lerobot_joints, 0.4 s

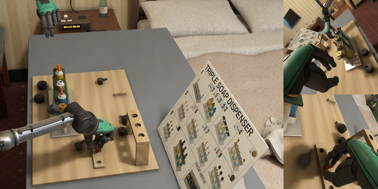R joints 117 58 -113 94 111 -44 -23, 587 -210 38, 0 0 -100, 64 77 0, 18, tips 15 31 124, 24 63 126, 6 63 125, -10 40 66, -21 39 60. L joints 122 83 -95 101 140 -73 -64, 472 281 202, 13 -27 -96, -16 94 -28, 20, tips 15 -29 125, 24 -64 125, 6 -64 126, -10 -40 66, -21 -39 59. Torso joints 172. Base. Camera 483 -1174 902, 20 80 -56, 98 -22 4
{"right_j1.pos": 116.6, "right_j2.pos": 58.1, "right_j3.pos": -112.8, "right_j4.pos": 94.1, "right_j5.pos": 110.6, "right_j6.pos": -43.6, "right_j7.pos": -23.3, "right_grip.pos": 18, "right_thumb_x.pos": 15.4, "right_thumb_y.pos": 30.6, "right_thumb_z.pos": 124.1, "right_index_x.pos": 23.6, "right_index_y.pos": 62.9, "right_index_z.pos": 125.5, "right_middle_x.pos": 5.8, "right_middle_y.pos": 63.4, "right_middle_z.pos": 125.2, "right_ring_x.pos": -9.7, "right_ring_y.pos": 40.2, "right_ring_z.pos": 66.1, "right_little_x.pos": -21.5, "right_little_y.pos": 39.1, "right_little_z.pos": 59.9, "left_j1.pos": 121.8, "left_j2.pos": 83.2, "left_j3.pos": -94.8, "left_j4.pos": 101.2, "left_j5.pos": 140.0, "left_j6.pos": -73.4, "left_j7.pos": -63.8, "left_grip.pos": 21, "left_thumb_x.pos": 15.1, "left_thumb_y.pos": -29.1, "left_thumb_z.pos": 124.6, "left_index_x.pos": 24.1, "left_index_y.pos": -64.4, "left_index_z.pos": 125.3, "left_middle_x.pos": 6.2, "left_middle_y.pos": -64.4, "left_middle_z.pos": 125.8, "left_ring_x.pos": -10.0, "left_ring_y.pos": -40.0, "left_ring_z.pos": 66.0, "left_little_x.pos": -21.1, "left_little_y.pos": -39.3, "left_little_z.pos": 59.2, "t1.pos": 171.6, "forward.pos": 0.0, "left.pos": 0.0, "turn_left.pos": 0.0}

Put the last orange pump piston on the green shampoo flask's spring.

{"right_j1.pos": 116.7, "right_j2.pos": 58.1, "right_j3.pos": -112.8, "right_j4.pos": 94.2, "right_j5.pos": 110.6, "right_j6.pos": -43.6, "right_j7.pos": -23.2, "right_grip.pos": 5, "right_thumb_x.pos": 14.6, "right_thumb_y.pos": 36.4, "right_thumb_z.pos": 124.1, "right_index_x.pos": 23.7, "right_index_y.pos": 54.3, "right_index_z.pos": 125.6, "right_middle_x.pos": 5.8, "right_middle_y.pos": 55.7, "right_middle_z.pos": 125.3, "right_ring_x.pos": -10.5, "right_ring_y.pos": 40.2, "right_ring_z.pos": 65.7, "right_little_x.pos": -21.4, "right_little_y.pos": 39.1, "right_little_z.pos": 60.2, "left_j1.pos": 121.8, "left_j2.pos": 83.2, "left_j3.pos": -94.8, "left_j4.pos": 101.2, "left_j5.pos": 140.0, "left_j6.pos": -73.4, "left_j7.pos": -63.9, "left_grip.pos": 21, "left_thumb_x.pos": 15.1, "left_thumb_y.pos": -28.9, "left_thumb_z.pos": 124.6, "left_index_x.pos": 24.1, "left_index_y.pos": -64.5, "left_index_z.pos": 125.3, "left_middle_x.pos": 6.2, "left_middle_y.pos": -64.3, "left_middle_z.pos": 125.8, "left_ring_x.pos": -10.0, "left_ring_y.pos": -40.0, "left_ring_z.pos": 66.2, "left_little_x.pos": -21.6, "left_little_y.pos": -39.3, "left_little_z.pos": 58.7, "t1.pos": 171.6, "forward.pos": -0.1, "left.pos": -0.2, "turn_left.pos": 0.0}
